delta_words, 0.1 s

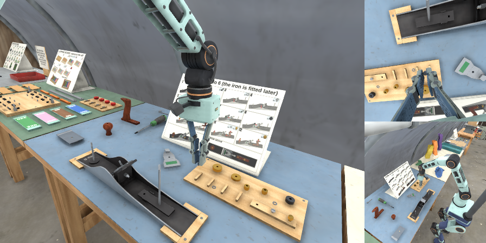R 62 322 479, 7 100 -5, -85 8 51, 9. Base. Camera 423, 2 41 91, 100 -4 0

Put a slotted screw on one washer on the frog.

R left 49 away 26 tipnear 1 cw 1 tipright 1 close 9 B500500500
